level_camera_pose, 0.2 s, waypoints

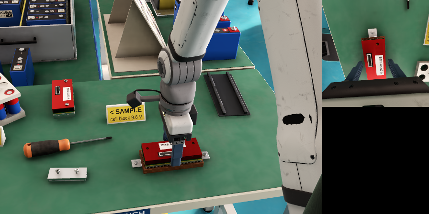R 52 591 594, 0 100 1, -20 -1 98, 70. Camera 630, 3 62 78, 100 -5 0
R513648398500600501480499598070

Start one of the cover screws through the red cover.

R513644398500600501479499598070
